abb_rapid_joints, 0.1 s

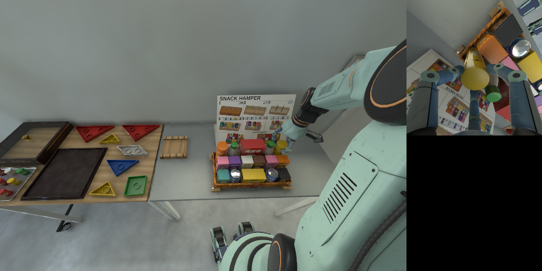R joints 31 15 111 7 47 -134, 363 -222 961, 0 1 -100, -15 99 1, 44, tips 0 -30 146, 28 15 146, -25 15 146. Torso joints 248. Base. Camera 49 200 1490, 62 -9 -78, -14 -99 0
MoveAbsJ [31.1,14.6,111.0,6.8,47.2,-134.1], vmax, fine, tool0;
g_MoveTo 44.5;
Set_thumb [0.0,-29.8,145.9];
Set_index [28.1,15.3,146.3];
Set_middle [-25.0,14.5,146.1];
Set_torso [247.9];
Set_base [0.0,0.0,0.0];

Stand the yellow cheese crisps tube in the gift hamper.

g_MoveTo 48.9;
Set_thumb [0.0,-33.0,145.9];
Set_index [30.7,16.6,146.4];
Set_middle [-28.1,15.7,146.2];
Set_base [-0.2,-0.1,0.0];
